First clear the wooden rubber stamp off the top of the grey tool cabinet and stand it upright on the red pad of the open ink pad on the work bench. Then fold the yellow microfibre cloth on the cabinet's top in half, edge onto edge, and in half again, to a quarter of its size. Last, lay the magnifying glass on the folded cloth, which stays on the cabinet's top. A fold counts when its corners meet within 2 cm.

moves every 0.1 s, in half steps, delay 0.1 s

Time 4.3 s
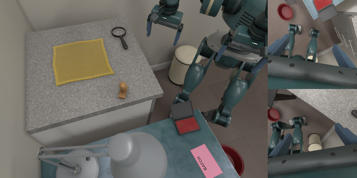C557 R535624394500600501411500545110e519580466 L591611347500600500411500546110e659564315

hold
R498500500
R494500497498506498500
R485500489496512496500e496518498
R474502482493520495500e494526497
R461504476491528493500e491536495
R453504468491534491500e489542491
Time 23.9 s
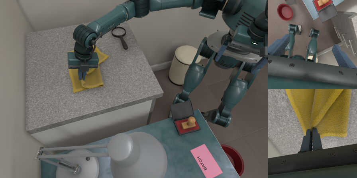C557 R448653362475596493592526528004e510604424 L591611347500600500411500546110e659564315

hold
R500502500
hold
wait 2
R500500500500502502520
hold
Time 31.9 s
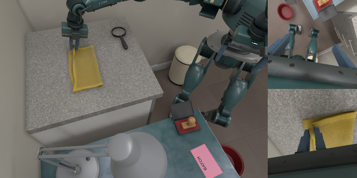C557 R432654409473596492592528527018e512600450 L591611347500600500411500546110e659564315

hold
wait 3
R492484497498500504503
R481466494497500510507
R476452496496496520500
R476450498497488526500
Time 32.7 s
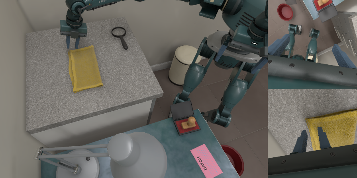C557 R430651409470595491591531527031e512600450 L591611347500600500411500546110e659564315

R486466503504468522500
R498488504513450515500
R505502506519444512500
R509508507521442512503
R513510509519442512500
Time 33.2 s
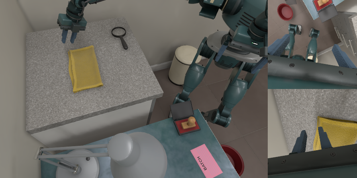C557 R427644409458589484571543556031e514596458 L591611347500600500411500546110e659564315

R515510509519442512500
R515510511519442512500
R517512510519442512500
R517512510519442512500
R517514510521442512500
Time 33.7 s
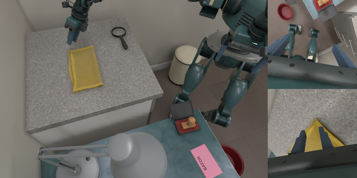C557 R431647412458588478525535590034e517592465 L591611347500600500411500546110e659564315

R515512511519444512500
R513510509517450510500
R511508507513462507500
R507506505509474505500
hold
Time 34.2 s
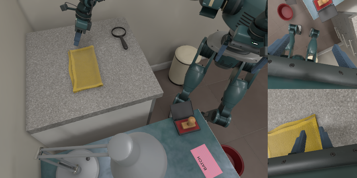C557 R435650414462588473477520595034e519589468 L591611347500600500411500546110e659564315

R502500500502496500500
hold
hold
R500518500498500498500
R500536500498500496500
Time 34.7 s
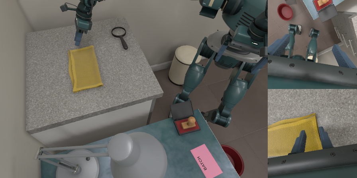C557 R435650415463589472471517594034e519589469 L591611347500600500411500546110e659564315

R502544498497500494500
R502544500497500494500
R502536500
R500524500
R500512500
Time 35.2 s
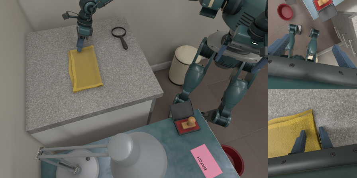C557 R436661415466589470472521594034e518592466 L591611347500600500411500546110e659564315

hold
hold
R500506496498500498495
R501506494498500498488
R503506488496498498500
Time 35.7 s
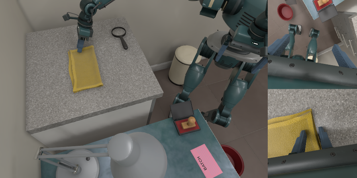C557 R436662415466589470472521594029e517592466 L591611347500600500411500546110e659564315

R503504488496500498492
R503504486
R501502490498500498494
R501502490496498500500
R501500492496500500500
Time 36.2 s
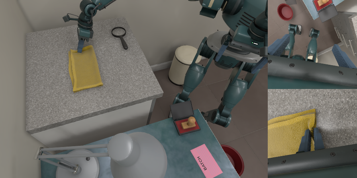C557 R436662412467589468472523593008e517592465 L591611347500600500411500546110e659564315

R502500496498500498500
R502500498498500498500
hold
R500502500
hold
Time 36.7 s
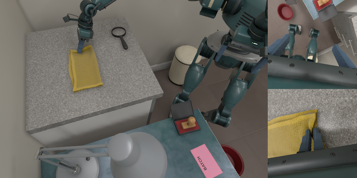C557 R437662411468588466472526593008e517592466 L591611347500600500411500546110e659564315

hold
R502484496504500502500
R505464489512500503500
R512446475525498506500
R516440460535500511500
R521446446542500514500
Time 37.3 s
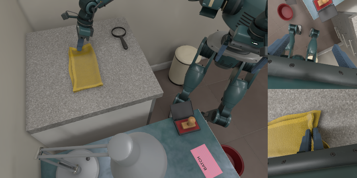C557 R438653407465591477471513595007e517592465 L591611347500600500411500546110e659564315

R524458435546500514500e474530438
R527472429548502514500e472530414
R527482425546502514500e477532402
R527494421546500514500
R525504421546500514500
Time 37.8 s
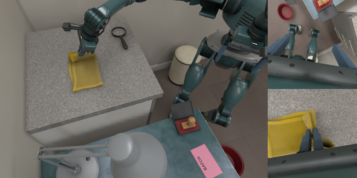C557 R445644389453587515472470591007e511599447 L591612347500600500411500546110e659564315

R521514424544500514500
R519526426541500512500
R518534434535500511495e518512390
R515538444527500507500e521500404
R510532457519500506500e523500423
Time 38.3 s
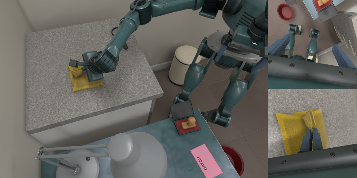C557 R451650369444570544478436574004e512606415 L591612347500600500411500546110e659564315

R507526469515500505500
R502516484
hold
R500500502
hold
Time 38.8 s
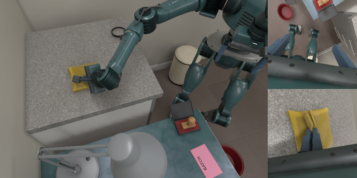C557 R452655363443565550480429568004e517607402 L591611347500600500411500546110e659564315

hold
R500500500
R500500498
R503500490
R506500481
R508500477e510492475
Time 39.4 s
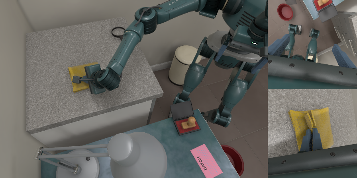C557 R452655362443565550480430568004e517607401 L591611347500600500411500546110e659564315

R506500479e510490477
hold
hold
R500500500
hold
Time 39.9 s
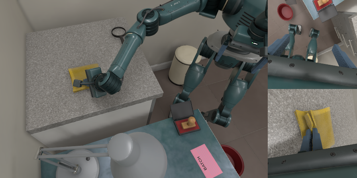C557 R453655359443565550480430568004e518605397 L591611347500600500411500546110e659564315

R502500500502500500514
R500500500
hold
hold
hold
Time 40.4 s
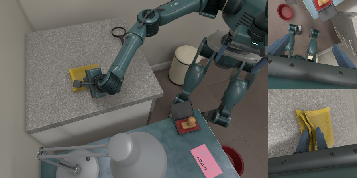C557 R453655359443565551480429568018e519606396 L591611347500600500411500546110e659564315

hold
R503484490488500497504
R508468477475500494512
R513452473465500489500
R518446478457504488503
R526460522461524490500
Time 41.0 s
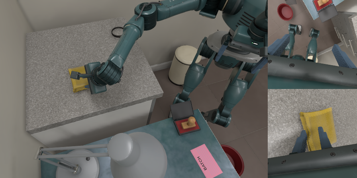C557 R455647354447577536476445580033e516602401 L591611347500600500411500546110e659564315

R535482569471544493500
R537500593477552494500
R538506599477552494505
R540508601479552494500
R540508603479552494503
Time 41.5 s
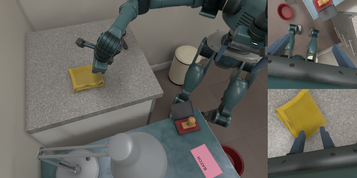C557 R465644373464588531510470595038e510600424 L591611347500600500411500546110e659564315

R540508601479552494500
R538506601479552492500
R538506599479552492500
R537508597479552494505
R537506597479552494500
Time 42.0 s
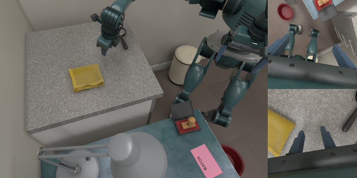C557 R475645400483595525553487584045e512597453 L591611347500600500411500546110e659564315

R537506597477550494500
R537506595477550494500
R537504593479550492505
R535504591479548492500e570470580
R530504584481544494500e573480573
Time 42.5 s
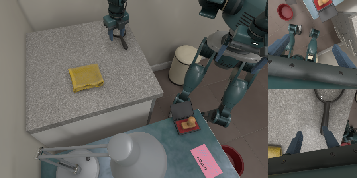C557 R486647426496599510585498552051e527585480 L591611347500600500411500546110e659564315

R522504564486534497500
R514502543492522497500
R508500519496512498500
R503500506
hold
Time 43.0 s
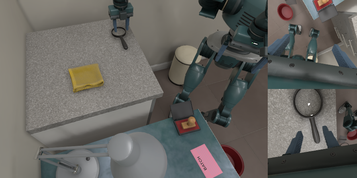C557 R490647438500600500595500531051e541581493 L591611347500600500411500546110e659564315

hold
R496500480500494500500
R494500456500488500500
R493502428500480500500
R491502408500474500500
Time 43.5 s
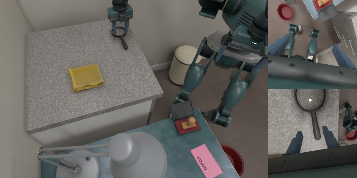C557 R489647432500600500593500536051e538582491 L591611347500600500411500546110e659564315

R490502398500472500500
R490504394500472500500
R492504392500470500500
R492502392500470500500
R490502394500472500500
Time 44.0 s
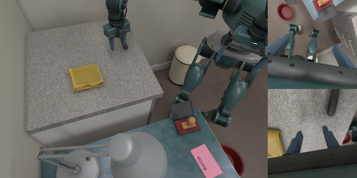C557 R487648404500600500580500560051e522589473 L591611347500600500411500546110e659564315

R490502394500472500500
R490504394498470500500
R488510401498472502500e473522406
R487526423500480502500
R483540447500488502500
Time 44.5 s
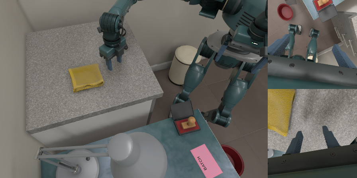C557 R484650376500600500562500579051e511598448 L591611347500600500411500546110e659564315

R485546473500494500500
R487538489
R492524499
R498508500
R500500500
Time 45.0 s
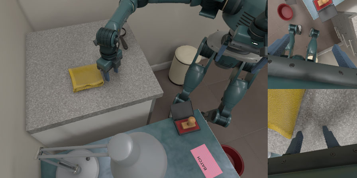C557 R481659371500600501558499581051e510601440 L591611347500600500411500546110e659564315

hold
hold
R492502499
R485504495
R483504494
R485502495
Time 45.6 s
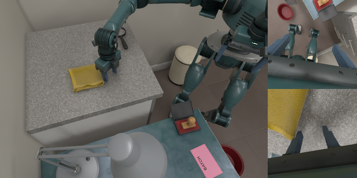C557 R479660370500600500559500581051e510602439 L591611347500600500411500546110e659564315

R486500497
R487498495
R492500497
hold
hold
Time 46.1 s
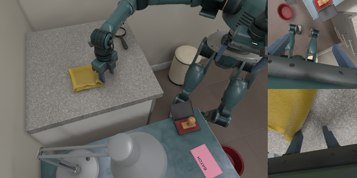C557 R476660369500600500558500581051e510602436 L591611347500600500411500546110e659564315

hold
R517494508
R536486519
R543466532
R541450548
R533450571500508500500
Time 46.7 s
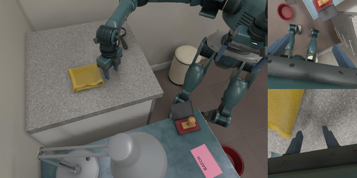C557 R482656373500600500559500581051e510600443 L591611347500600500411500546110e659564315

R523460590500518500500
R516478603500528498500
R510492608500532498500
R507498610500534498500
R505498610500534500500
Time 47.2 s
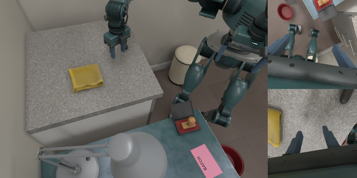C557 R488648397500600500572500569051e518592466 L591611347500600500411500546110e659564315

R507500610500532500500e558468577
R506500608502532498500e561476572
R506498604500532498500
R505500596500530500500
R505500576502522500500
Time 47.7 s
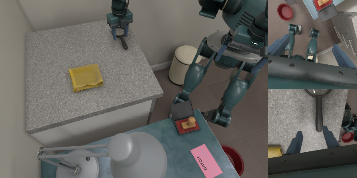C557 R490647426500600499590500543051e534583487 L591611347500600500411500546110e659564315

R503500552502514500500
R500500526500508500500
hold
hold
hold
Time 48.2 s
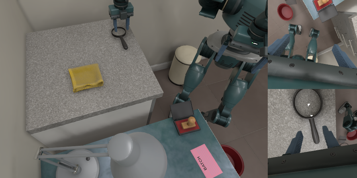C557 R491647439500600500595500532051e542580493 L591611347500600500411500546110e659564315

R500500500
R500502500
R500518500
R500536500500500500496
R500552500
R500558500500500500495e487510491
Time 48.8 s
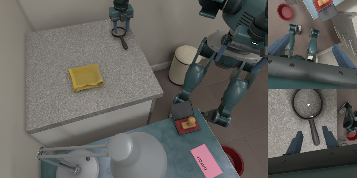C557 R491651439500600500595500532047e541580493 L591611347500600500411500546110e659564315

R498552500e487510491
R500538498500500500500e489510493
R500520500
R500506500
hold
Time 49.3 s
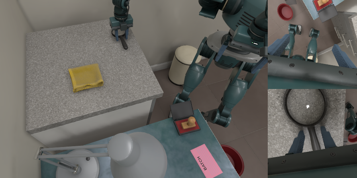C557 R490663438500600500595500532042e538582491 L591611347500600500411500546110e659564315

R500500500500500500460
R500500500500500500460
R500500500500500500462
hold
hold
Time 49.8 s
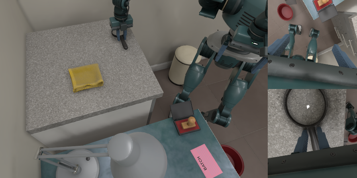C557 R490663439500600500595500532020e538582491 L591611347500600500411500546110e659564315

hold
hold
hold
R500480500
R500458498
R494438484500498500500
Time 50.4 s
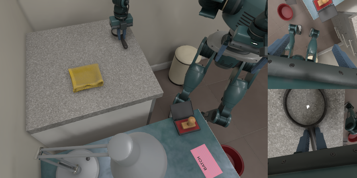C557 R490660438500600500595500532017e539582491 L591611347500600500411500546110e659564315

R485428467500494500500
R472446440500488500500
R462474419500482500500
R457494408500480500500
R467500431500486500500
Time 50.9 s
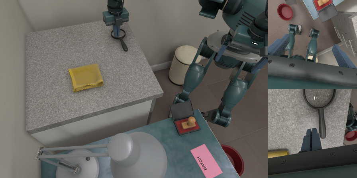C557 R484647424500600500591500541000e532583485 L591611347500600500411500546110e659564315

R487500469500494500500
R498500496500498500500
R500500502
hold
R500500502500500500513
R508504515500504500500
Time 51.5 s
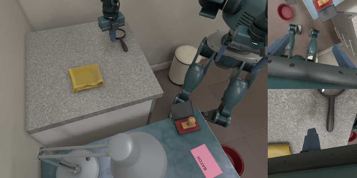C557 R481647418500600500589500546000e525586478 L591611347500600500411500546110e659564315

R517508533500508500531
R527510548500510500500
R529512553500512500532
R529518555500514500500
R529526551500514500511
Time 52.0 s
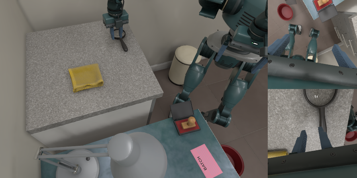C557 R486649427500600500592500539035e532582485 L591611347500600500411500546110e659564315

R520538536
R510548517500502500497e507504507
R503550506
R500542500
R500526500
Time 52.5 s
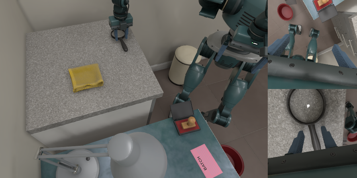C557 R490660435500600500594500534044e537581489 L591611347500600500411500546110e659564315

hold
hold
R498500500500500500460
R500500500500500500460
R500500500500500500460
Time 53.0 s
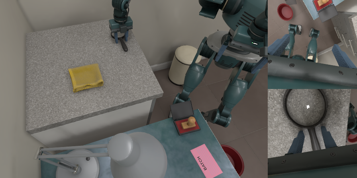C557 R490663435500600500594500533042e536581488 L591611347500600500411500546110e659564315

hold
hold
hold
hold
hold
R500480500
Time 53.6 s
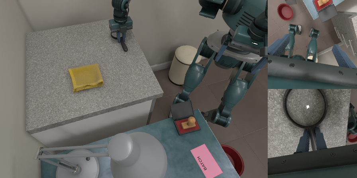C557 R490663435500600500594500533017e536581488 L591611347500600500411500546110e659564315

R500460498
R495440486
R487430471500496500500
R473444444500488500500
R462470423500482500500e443532447
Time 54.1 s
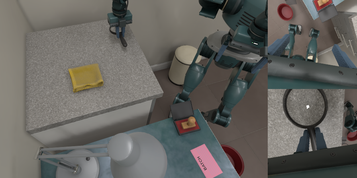C557 R489652432500600500594500534017e536580488 L591611347500600500411500546110e659564315

R457490412502480500500e435540434
R455496410500480500500e439542428
R455500410500480500500
R455500410500480502500
R457500410500480502500
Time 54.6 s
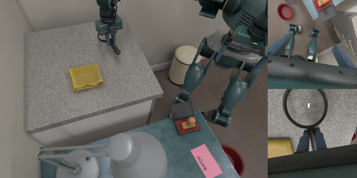C557 R477648409501600500586499551017e520590470 L591611347500600500411500546110e659564315

R457500410498480502500
R455500410498480500500
R455500410500480500500
R455500410500480502500
R458502414500482502500
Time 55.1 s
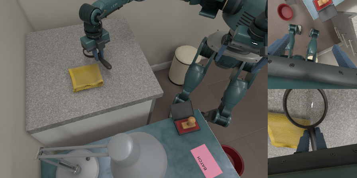C557 R465648384501600500575499566017e510599444 L591611347500600500411500546110e659564315

R463510425500484502500
R468520439500486502500
R480534464
R491542487
R496538500
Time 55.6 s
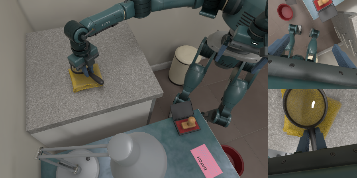C557 R456652366501600500565499576017e511601417 L591612347500600500411500546110e659564315

R498526502
R498512500
hold
R500500502500498500500
hold
